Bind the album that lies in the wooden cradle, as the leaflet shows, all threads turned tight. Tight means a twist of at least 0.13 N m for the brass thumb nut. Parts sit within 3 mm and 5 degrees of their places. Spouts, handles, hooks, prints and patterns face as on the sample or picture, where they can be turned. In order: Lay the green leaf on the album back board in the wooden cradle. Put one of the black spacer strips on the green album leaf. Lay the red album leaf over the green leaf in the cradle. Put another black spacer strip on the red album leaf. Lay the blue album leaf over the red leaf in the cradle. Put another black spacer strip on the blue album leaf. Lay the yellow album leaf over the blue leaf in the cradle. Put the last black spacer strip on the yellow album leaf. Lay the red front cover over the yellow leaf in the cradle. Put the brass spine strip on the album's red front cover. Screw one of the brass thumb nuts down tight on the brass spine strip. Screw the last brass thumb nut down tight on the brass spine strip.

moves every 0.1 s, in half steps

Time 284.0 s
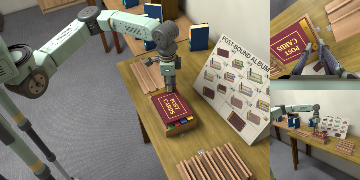C545 R508680428501600500516500599018e436628483

hold
hold
R500498500
R500492504
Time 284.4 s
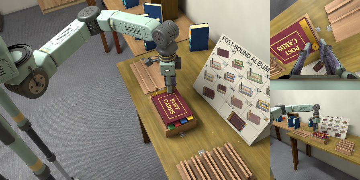C545 R508680428501600500516500599027e436627483

R497486510500494500500
R496480520500480500500
R496474530500462500500
R496470546502442500500
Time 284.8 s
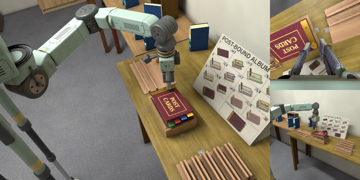C545 R508676432501600500502500600027e434625484

R493472558500430500500
R492480565500426500500
R491488569500426500500
R489494573500426500500
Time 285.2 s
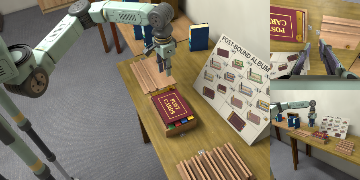C545 R506671443501600500457500590027e427622488

R489500573500426500500
R491504571500428500500e466504516
R491506573500426500500
R489510571500428500500
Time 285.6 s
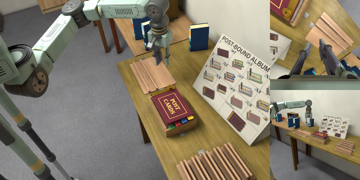C545 R504672461500600500413500550027e419622491

R489512573500426500500
R491516571500426500500
R491520571500426500500
R489522569502428500500
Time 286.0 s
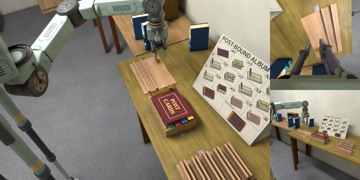C545 R502675476500600500400500497027e413622493

R490526565502428500500
R493532560500426498500
R494534552500430498500
R493530541500436500500
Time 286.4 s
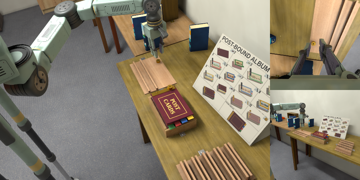C545 R500681489500600500416500446027e409624495

R497522526500450500500
R498518516502466500500
R499512508502482500500
R500506502500494500500
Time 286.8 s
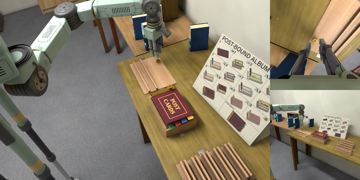C545 R499685493500600500433500426027e409626495

hold
hold
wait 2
R500508500500500500509
R500518500
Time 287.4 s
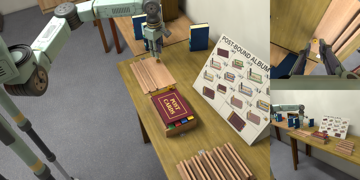C545 R499686493500600500433500425028e409626495

R500530498
R500536498
R500536498
R502532500
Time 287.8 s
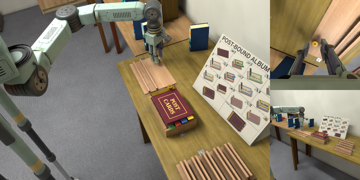C545 R499693493500600500433500425036e409629495

R500524500
R500514500
R500506500
R500502500
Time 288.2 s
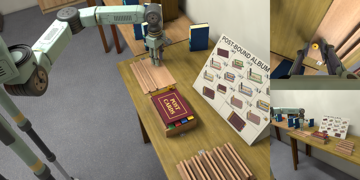C545 R500697493500600500433500425036e409631495

hold
hold
R500500500500500500464
hold
hold
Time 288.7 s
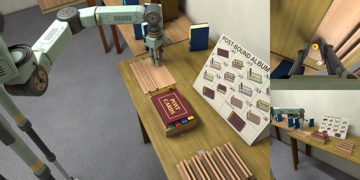C545 R499697493500600500433500425033e409631495

hold
hold
hold
hold
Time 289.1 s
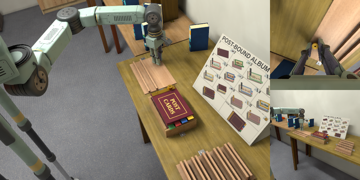C545 R499697493500600500433500425019e409631495

hold
R500496500
R500490500
R500480498500492500500
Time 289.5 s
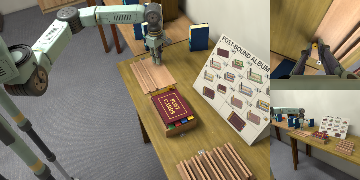C545 R500695493500600500434500425018e409631495

R499468494500478500500e500492500
R498456486500460500500
R497446479500440500500
R496442471500432500500
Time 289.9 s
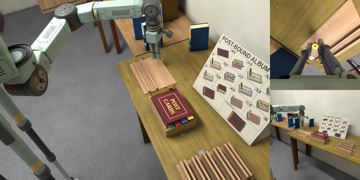C545 R499686489500600500463500407018e409627495

R495440459500428500500
R494448451500428500500
R493456443500428500500
R492464437498428500500
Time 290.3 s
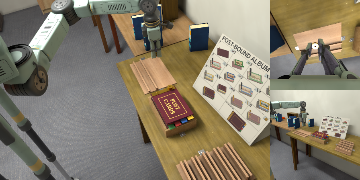C545 R498675478501600501515501401018e408620494

R493470431498426500500
R493476429498426502500
R493484427500428502500
R493490427500428500500
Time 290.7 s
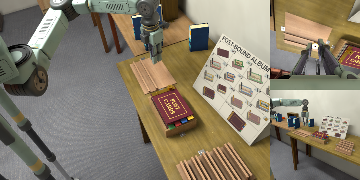C545 R496670463500600501563501423018e410613493

R491494424500426500500
R493498425498428500500
R493502425498428500500
R495504425498428500500e524482485
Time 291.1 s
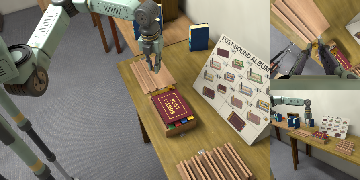C545 R494670447500600500594500466018e414607490

R495508425500426500500e528482483
R497512427500426500500
R498514431500428500500
R500514437498430500500
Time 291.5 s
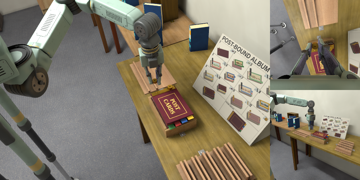C545 R494672433500600501599500512018e421603485

R502512450498438500500
R503508462498452500500
R501506476500468500500
R501504488500482498500
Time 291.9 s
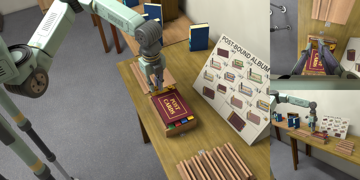C545 R494675424500600500588500548018e425599481

R501502494
hold
hold
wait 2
R502502500500496502500
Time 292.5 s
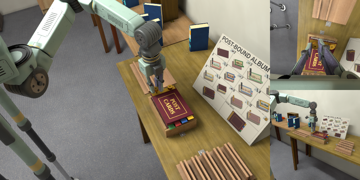C545 R494675424500600500587500549018e426599481

R502504500500492502500
R502504500500492500500
R500506500500492500500
R500506500
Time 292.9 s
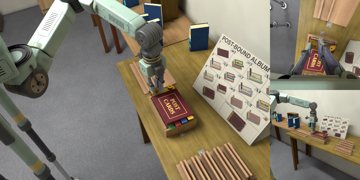C545 R494676424500600500584500555018e426599481

R502506500
R502506500
R500506500
R498506500
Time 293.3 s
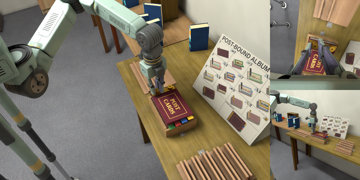C545 R495677424500600500584500555018e427600481

R500506500
R500506500
R500506500
R500504500
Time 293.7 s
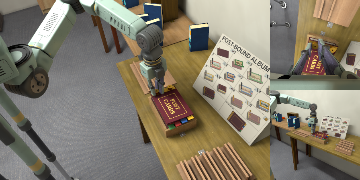C545 R495679424500600500584500555018e427600481

R500502500
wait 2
R500502500500548500500
R500502500500594500500e502534512
R500504500498614500500
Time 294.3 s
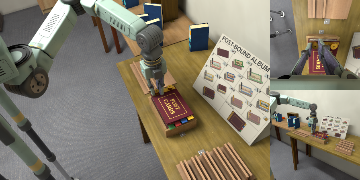C545 R495679424500600500597500525018e427603482

R500504500498618500500
R500504500500618500500
R500504500500616500500
R500504500500618500500
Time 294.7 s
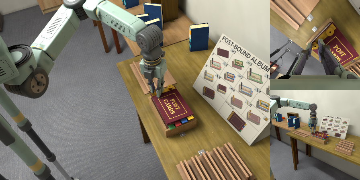C545 R494679424500600500583500444018e428610484

R500504500500618500500
R500504500498616502500
R500504500498618502500
R500504500500618500500
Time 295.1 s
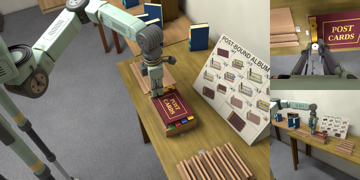C545 R495679424500600500523500403018e428615485

R500504500500618500500e505534505
R500504500500618500500
R500504500500618500500
R500504500498616502500
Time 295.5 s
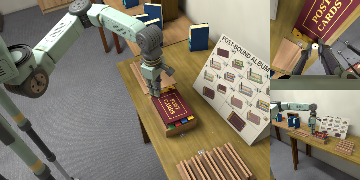C545 R495679424500600500433500426018e429620486

R500504500500616502500
R500504500500616500500
R500504500500616500500
R500504500500618500500
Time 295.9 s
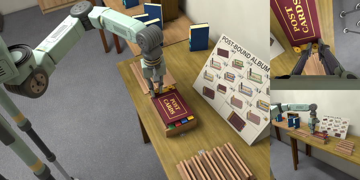C545 R495679424500600500400500491018e429624486

R500504500500616502500
R500504500500618502500
R500504500500616500500
R500502500500618500500e504520499
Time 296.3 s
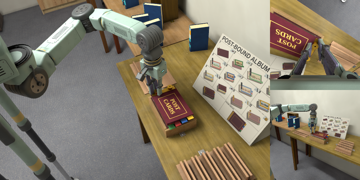C545 R495679424500600500427500568018e430626486

R500502500500620500500
R500502500498618500500
R500502500500616502500
R500502500500616500500
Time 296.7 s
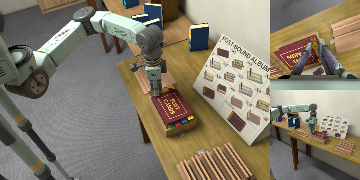C545 R495679424500600500514500599018e430630486

R500502500500610500500
R500502500500570500500
hold
hold
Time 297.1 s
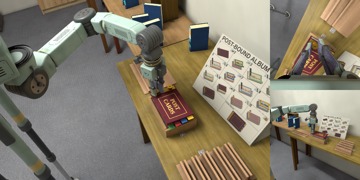C545 R495679424500600500562500578018e431631486

hold
R500502500500500500510
R500502500500500500508
hold
